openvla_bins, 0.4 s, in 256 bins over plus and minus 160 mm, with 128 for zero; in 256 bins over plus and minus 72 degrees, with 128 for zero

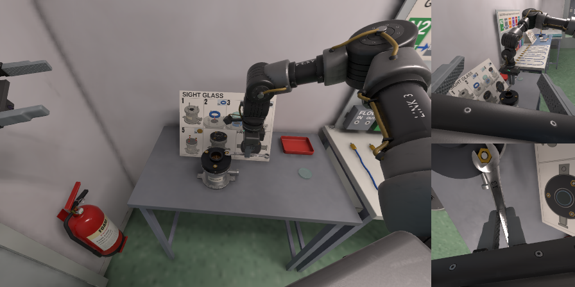R 121 35 685, 0 73 68, 12 -68 73, 12. L -340 -110 350, 94 -26 22, 33 85 -41, 110. Base. Camera 634, 0 -73 -68

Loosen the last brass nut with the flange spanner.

129 124 131 127 122 123 0 128 128 128 128 128 128 255 128 128 128
